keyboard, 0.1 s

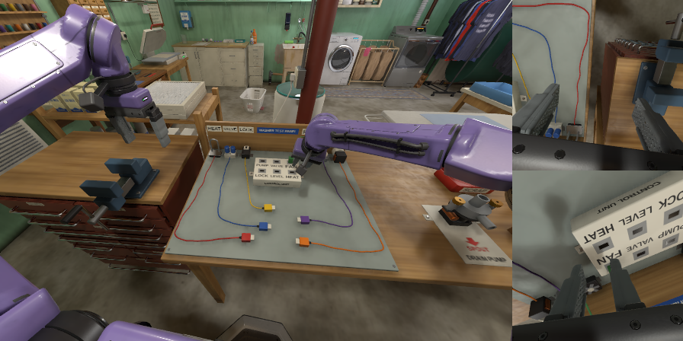R 163 414 473, -3 90 43, -95 -15 26, 33. L -288 249 384, 0 100 0, -99 0 17, 94. Base. Camera 525, 0 69 73, 100 0 0

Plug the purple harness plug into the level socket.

R> d6 s16 k4 e4 j4
